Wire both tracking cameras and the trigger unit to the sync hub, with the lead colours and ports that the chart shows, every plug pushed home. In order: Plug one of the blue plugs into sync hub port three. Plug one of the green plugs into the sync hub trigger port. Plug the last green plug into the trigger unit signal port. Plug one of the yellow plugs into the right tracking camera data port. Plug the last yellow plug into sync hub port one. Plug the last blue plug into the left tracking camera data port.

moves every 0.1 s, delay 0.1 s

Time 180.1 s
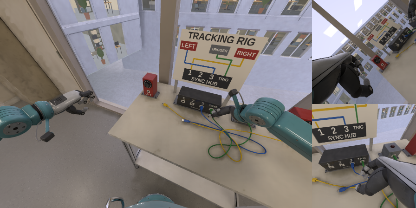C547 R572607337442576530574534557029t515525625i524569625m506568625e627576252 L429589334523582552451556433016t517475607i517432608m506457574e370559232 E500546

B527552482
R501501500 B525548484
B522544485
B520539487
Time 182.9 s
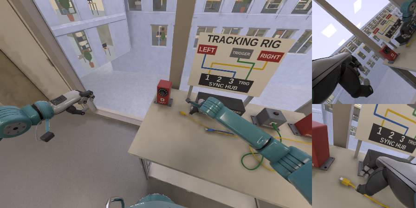C547 R555626359471593523561500579029t515525625i524569625m506568625e604588274 L429588334523582552451556433016t517475607i517432608m506457574e370559232 E500546

R499500501
R491501508497499500500
R483502515493499499500
R482505518488498499500
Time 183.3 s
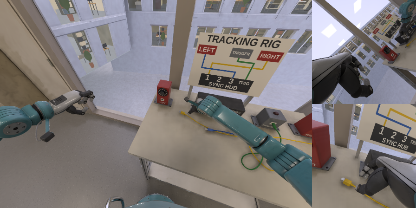C547 R553626361471594520560502580029t515525625i524569625m506568625e602588275 L429588335523582552451556433016t517475607i517432608m506457574e369559232 E500546

R484508516485497499500
R489512512483496498500e475487526
R493517507484497498500e477488522
R496517504488498499500
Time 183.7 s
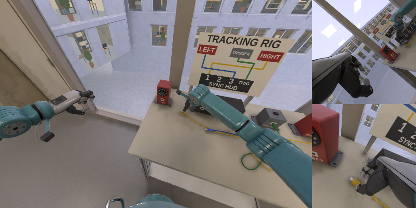C547 R547631366473596496557519580029t515525625i524569625m506568625e590584287 L429589334523582552451556433016t517475607i517432608m506457574e370559232 E500546

R498516502493498500500
R499513501497499500500
R500509501
R500505501
